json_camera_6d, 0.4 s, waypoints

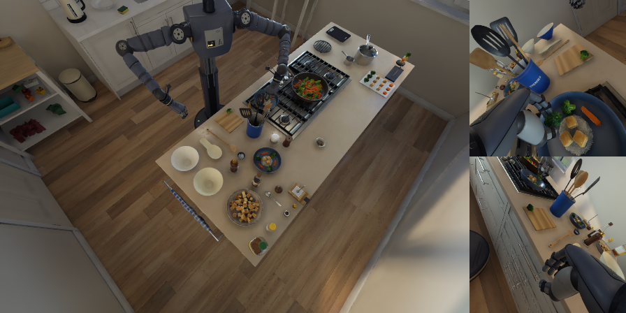R -384 -312 1435, -3 42 91, 98 20 -6, 16, tips 15 31 124, 21 62 125, 4 63 125, -13 63 122, -27 65 109. L 255 -457 1513, -3 42 90, 55 -75 37, 22, tips 15 -26 124, 23 -63 125, 7 -63 126, -10 -42 59, -22 -40 53. Base. Camera 2210, 3 -42 -91
{"right": {"position": [-0.384, -0.312, 1.435], "rotation": [0.206, -0.884, 0.419, 0.978, 0.200, -0.058], "gripper": 0.016, "thumb": [0.015, 0.031, 0.124], "index": [0.021, 0.062, 0.125], "middle": [0.004, 0.063, 0.125], "ring": [-0.013, 0.063, 0.122], "little": [-0.027, 0.065, 0.109]}, "left": {"position": [0.255, -0.457, 1.513], "rotation": [-0.837, -0.508, 0.206, 0.547, -0.750, 0.373], "gripper": 0.022, "thumb": [0.015, -0.026, 0.124], "index": [0.023, -0.063, 0.125], "middle": [0.007, -0.063, 0.126], "ring": [-0.010, -0.042, 0.059], "little": [-0.022, -0.040, 0.053]}, "base": [0.000, 0.000, 0.000]}

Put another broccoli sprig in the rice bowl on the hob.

{"right": {"position": [-0.385, -0.311, 1.435], "rotation": [0.205, -0.884, 0.420, 0.978, 0.199, -0.058], "gripper": 0.016, "thumb": [0.015, 0.032, 0.124], "index": [0.021, 0.062, 0.125], "middle": [0.004, 0.063, 0.125], "ring": [-0.013, 0.063, 0.122], "little": [-0.027, 0.065, 0.109]}, "left": {"position": [0.313, -0.458, 1.529], "rotation": [-0.875, -0.450, 0.182, 0.484, -0.786, 0.384], "gripper": 0.007, "thumb": [0.016, -0.033, 0.123], "index": [0.024, -0.061, 0.125], "middle": [0.007, -0.060, 0.125], "ring": [-0.010, -0.041, 0.060], "little": [-0.022, -0.040, 0.053]}, "base": [0.000, 0.000, 0.000]}
